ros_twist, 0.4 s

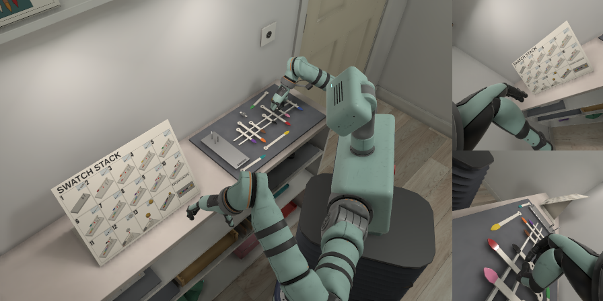R 382 -388 50, 5 -3 -100, 50 87 0, 0, tips 15 30 88, 16 46 88, 5 36 61. L 420 356 329, 0 0 -100, -100 0 0, 81, tips 13 10 103, 18 -89 104, 3 -90 105. Base. Camera 235 859 1184, 19 -64 -75, -96 -29 0

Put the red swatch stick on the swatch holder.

right_twist: {linear: {x: 0.000, y: -0.001, z: -0.024}, angular: {x: 0.00, y: 0.00, z: 0.00}}
right_gripper: {position: 0.005}
right_thumb: {thumb_x: 0.000, thumb_y: 0.003, thumb_z: 0.002}
right_index: {index_x: -0.001, index_y: 0.004, index_z: 0.000}
right_middle: {middle_x: 0.000, middle_y: 0.000, middle_z: 0.000}
left_twist: {linear: {x: 0.000, y: 0.000, z: 0.000}, angular: {x: 0.00, y: 0.00, z: 0.00}}
left_gripper: {position: 0.081}
left_thumb: {thumb_x: 0.000, thumb_y: 0.000, thumb_z: 0.000}
left_index: {index_x: 0.000, index_y: 0.000, index_z: 0.000}
left_middle: {middle_x: 0.000, middle_y: 0.000, middle_z: 0.000}
cmd_vel: {linear: {x: 0.000, y: 0.000}, angular: {z: 0.000}}
